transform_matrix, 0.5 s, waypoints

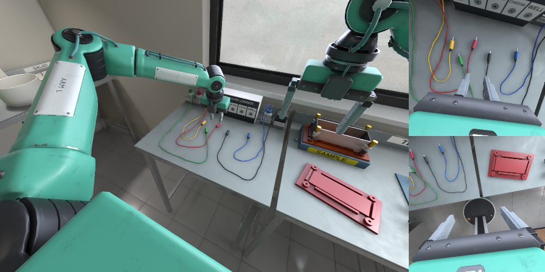R 499 -44 1207, 0 0 -100, 0 -100 0, 110. L 666 261 997, 24 1 -97, 4 -100 0, 32. Camera 129 40 1429, 64 34 -69, 47 -89 0
right matrix: 1.000 0.000 -0.002 0.499 0.000 -1.000 -0.003 -0.044 -0.002 0.003 -1.000 1.207; gripper: 0.110
left matrix: 0.971 0.043 0.236 0.666 0.043 -0.999 0.008 0.261 0.237 0.002 -0.972 0.997; gripper: 0.032

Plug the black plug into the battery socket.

right matrix: 1.000 0.000 -0.001 0.499 0.000 -1.000 -0.001 -0.045 -0.001 0.001 -1.000 1.207
left matrix: 0.944 0.058 0.325 0.725 0.057 -0.998 0.013 0.212 0.326 0.007 -0.945 0.914
